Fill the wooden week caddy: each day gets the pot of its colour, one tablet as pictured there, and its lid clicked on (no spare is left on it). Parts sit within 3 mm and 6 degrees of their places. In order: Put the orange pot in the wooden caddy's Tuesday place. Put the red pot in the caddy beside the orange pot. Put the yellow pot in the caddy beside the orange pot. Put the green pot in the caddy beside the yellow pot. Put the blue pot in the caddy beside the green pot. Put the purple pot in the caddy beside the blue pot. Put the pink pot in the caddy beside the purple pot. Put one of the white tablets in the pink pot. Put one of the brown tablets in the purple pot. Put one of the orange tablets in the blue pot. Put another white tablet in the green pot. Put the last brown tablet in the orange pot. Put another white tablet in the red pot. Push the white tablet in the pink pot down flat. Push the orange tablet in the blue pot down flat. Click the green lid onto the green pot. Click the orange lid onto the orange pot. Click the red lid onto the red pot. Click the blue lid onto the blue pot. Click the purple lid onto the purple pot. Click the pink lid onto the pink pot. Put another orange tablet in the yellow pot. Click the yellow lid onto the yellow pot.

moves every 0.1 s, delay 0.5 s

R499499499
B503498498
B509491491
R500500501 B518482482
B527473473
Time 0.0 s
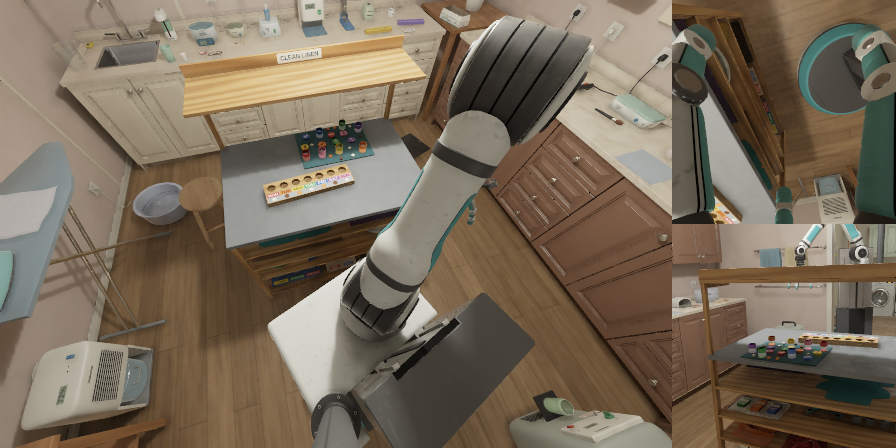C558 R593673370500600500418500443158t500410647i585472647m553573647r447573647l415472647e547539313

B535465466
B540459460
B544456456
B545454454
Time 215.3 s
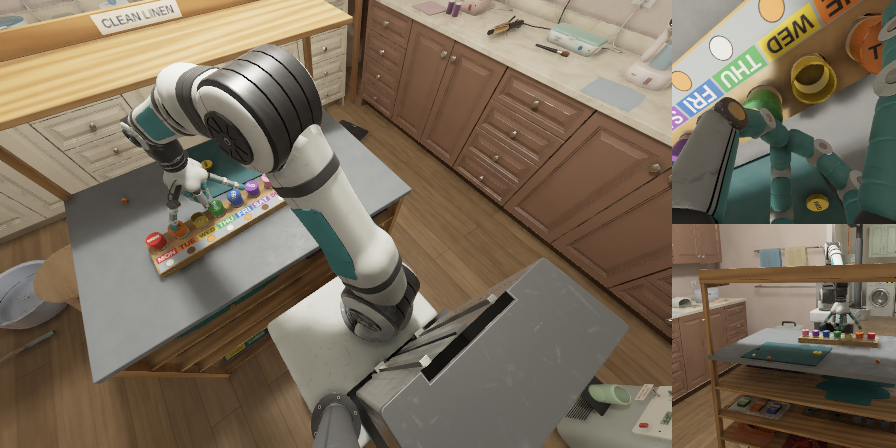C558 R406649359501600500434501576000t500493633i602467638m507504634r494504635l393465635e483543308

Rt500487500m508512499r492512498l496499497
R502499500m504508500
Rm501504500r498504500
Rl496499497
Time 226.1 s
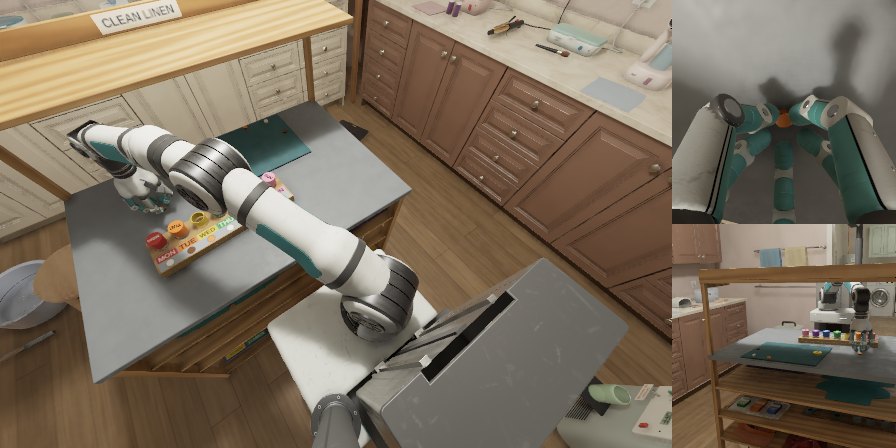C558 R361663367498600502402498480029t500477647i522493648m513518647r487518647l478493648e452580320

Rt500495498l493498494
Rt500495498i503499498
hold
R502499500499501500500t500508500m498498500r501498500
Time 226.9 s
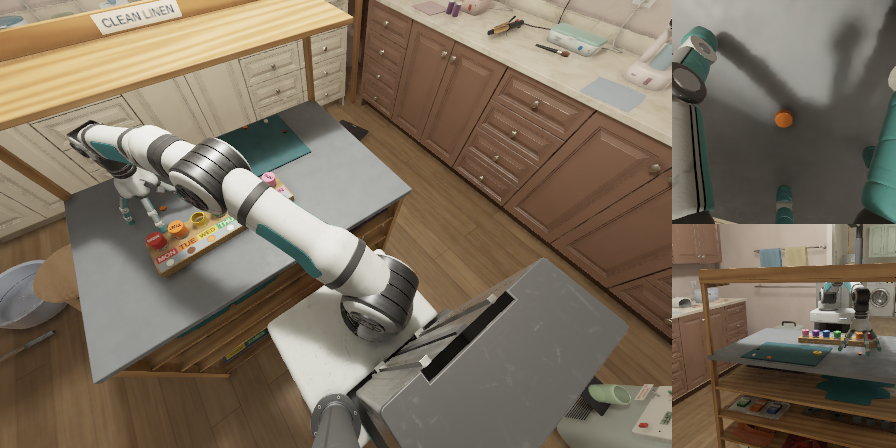C558 R361663367498600502402498480158t500410647i613463629m552572647r448572647l388464630e452580320

R501499500500506500500t500505500m494492499r506492499
R501499500500506500500t500504500m494492500r506492500
R502499500499506500500t500505500m494491500r506491500
R502499500499506500500t500506500m493491500r506491500
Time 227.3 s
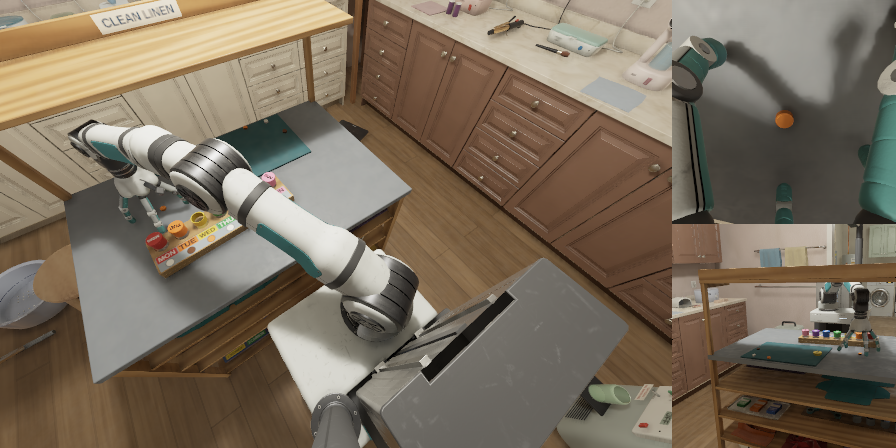C558 R361663367498600501401498486143t500423647i613463629m547565647r452566647l387464629e452581320

R501498500500505500500t500507500m493490500r507491500
R501498499500505500500t500508500m493490500r507491500
R501499499500505500500t500508500m493490500r507491500
R502500500500505500500t500508500m493491500r507490500
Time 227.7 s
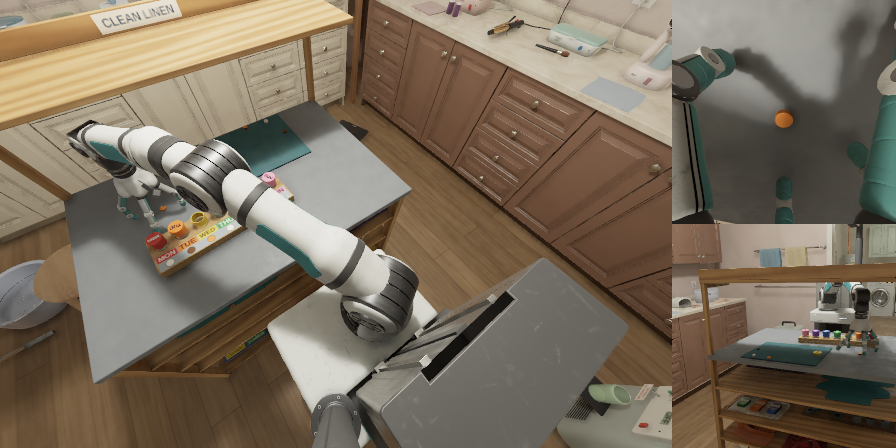C558 R361663367498600501400498495122t500429647i612463630m540555646r460556647l387464629e452581320

R502499500500504500500t500508500m493491497r507490498
R502499500500504500500t500508500m493491493r507490494
R501499500500504500500t500509500m494491490r507491490
R501500500500504500500t500510498m494491489r506491488
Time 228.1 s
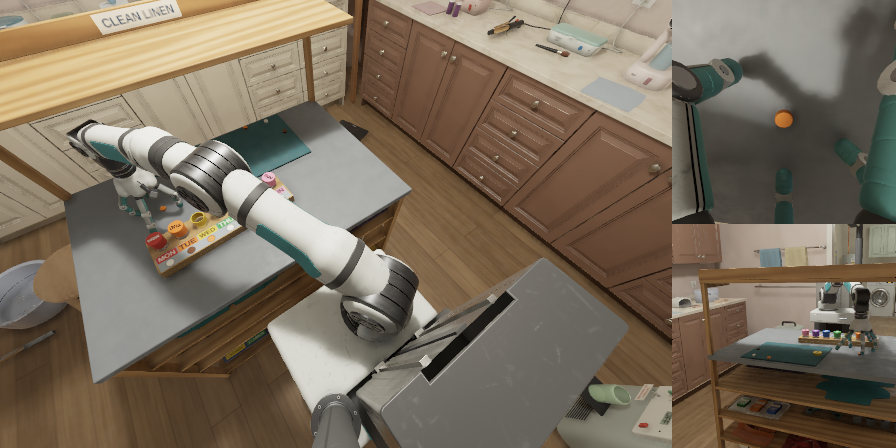C558 R361663367499600500400498503098t500438647i612463630m532544646r468545647l387464629e451582320

R501500499499504499500t500511495m494492493r506492492
R502500499499503499500t500511491m494492496r506492496
R502500500500503500500t500511490m498497499r502497499
R501500500500503500500t500510491m498497499r502497499
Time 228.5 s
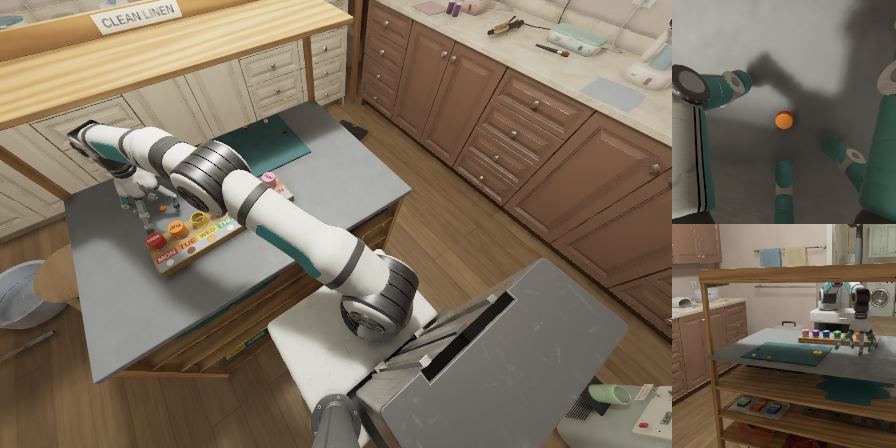C558 R361663367499600500400499509072t500448647i612463630m523532642r476533643l387464629e451582320

R501500500500503500500t500510495m499498500r502498500
R501501500500503500500t500507498m500499500r500499500
R502500500t500497502i499500501m499498499r502498499l502500502
R502500499500501500500t500494501i500500499m499499500r501499500l500499500
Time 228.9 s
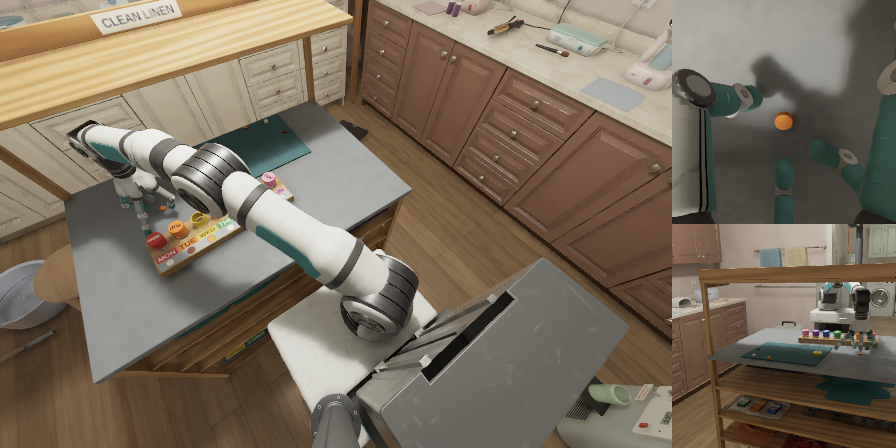C558 R361664367500600500401500514046t500462640i612463630m516522633r484523633l387464629e451583320

R501501499500501500500t500498499
R501500500500501500500t500505498l499500499
R501500500t500504499
Rt500503499
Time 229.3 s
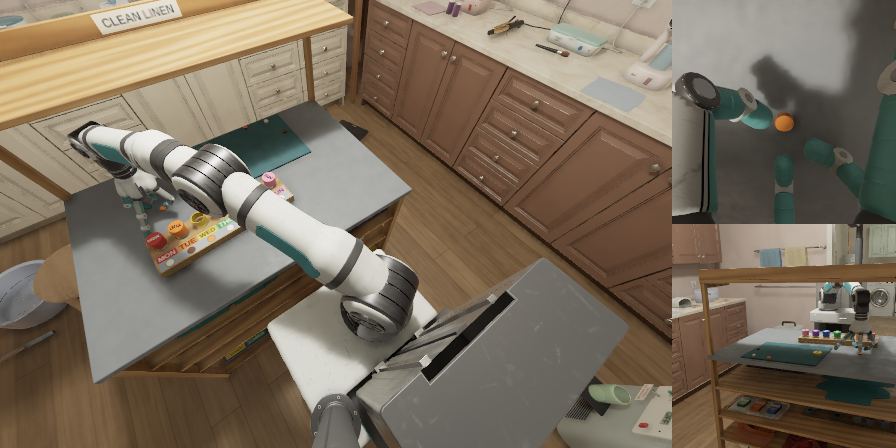C558 R361665367500600500402500519036t500473633i612463630m515521633r485521633l387464629e450584321

Rl499500499
Rt500503499i503499498m499498499r501498499l501500500
R502502500t500503500i504499496m498497500r502497500l498499498
R502508499t500505500m497496500r503496500
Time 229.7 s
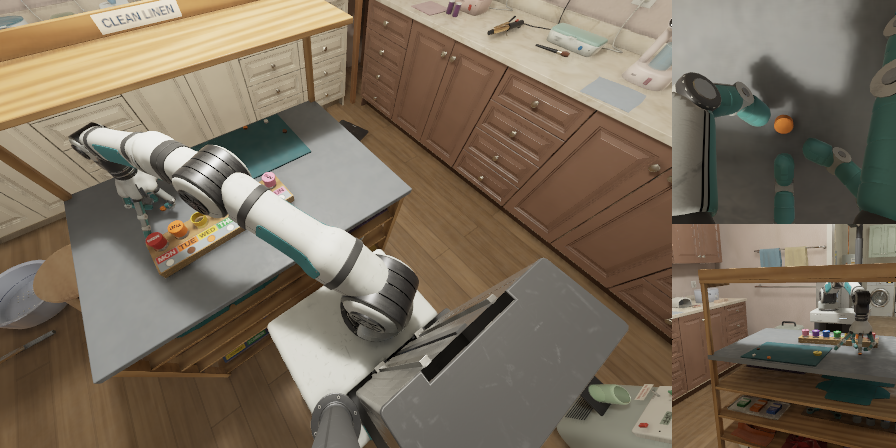C558 R361665367500600500402500520035t500472633i609464633m514520633r486520633l388463630e450585321

R502511499t500504500m497496500r503496500
R501510499t500504500m497496500r503496500
R501506500t500504500m497496500r503496500
R502502500t500504500m497496500r503496500
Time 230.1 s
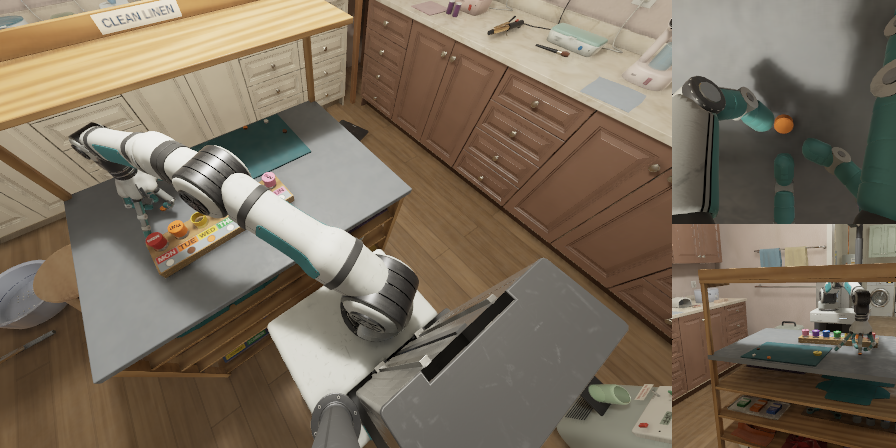C558 R361666367500600500402500520031t500475632i610464632m513518632r487519632l391464632e450585321

R502499500t500504500m497496500r503496500
Rt500504501m497496500r503496500
Rt500504501m497496500r503496500
Rt500501499i500500501m499499499r501499499l501500501
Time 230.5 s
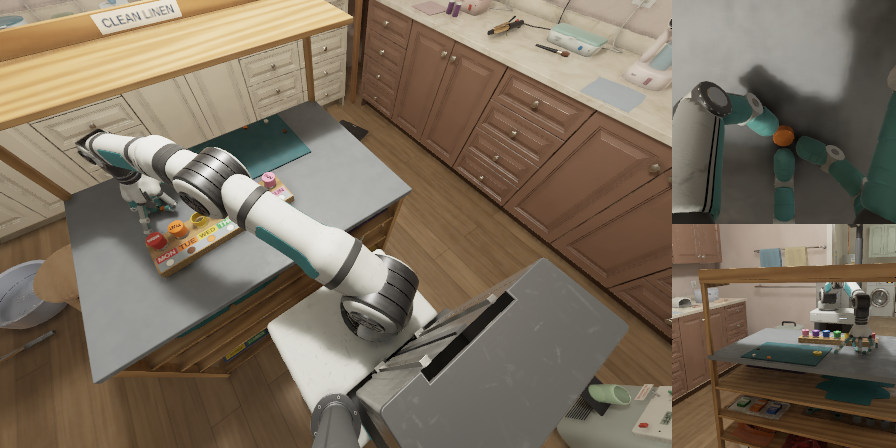C558 R361670367500600500402501520020t500480632i612464629m510514633r490514633l387463629e450586321

R501498500t500502497i497501503m498498497r501498497l503501503
R501495500i494502505l505502505
R502491499t500504498i494502505m498497498r502497498l506502505
R502489499i494502505l505502505
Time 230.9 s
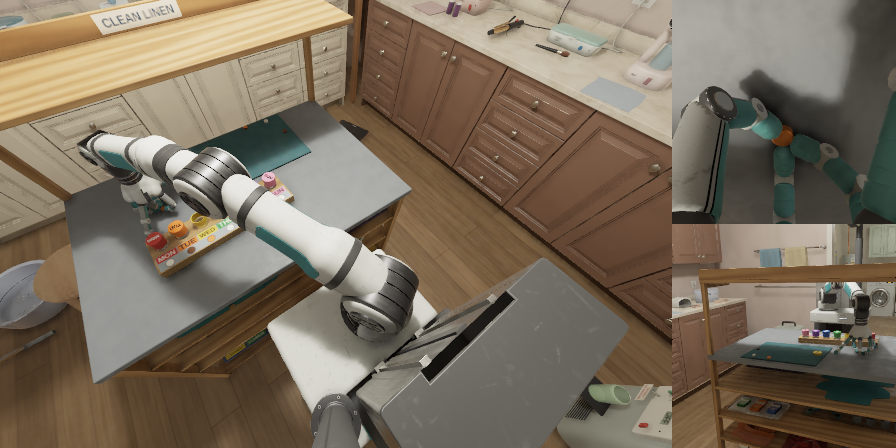C558 R361670367500600500402500520012t500484634i612463629m508511634r492511634l387463629e450586321

R502491499i494502505
Rt500503498i494502505l505502503
R501498500i494502504l504501503
Rl504501503
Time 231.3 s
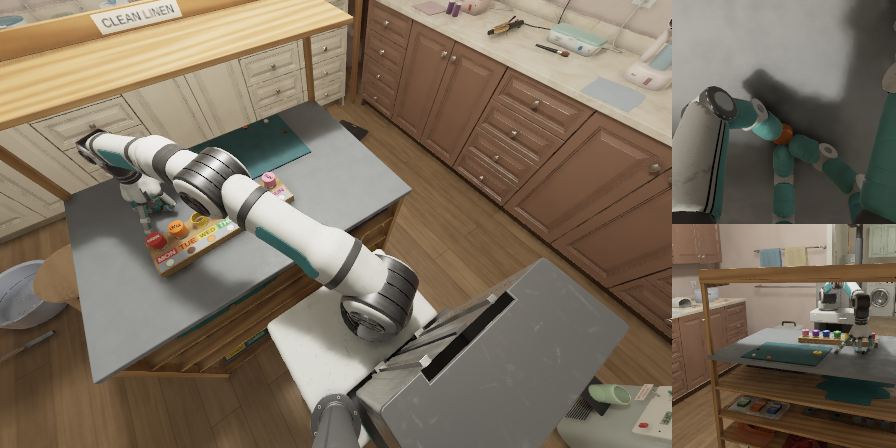C558 R361669367500600500402500520011t500484632i608465633m507510633r492510633l391465633e450585321

Rl505502503
Ri498501501l503501502
R502498499500501501500
R504493497500503501500l501500501
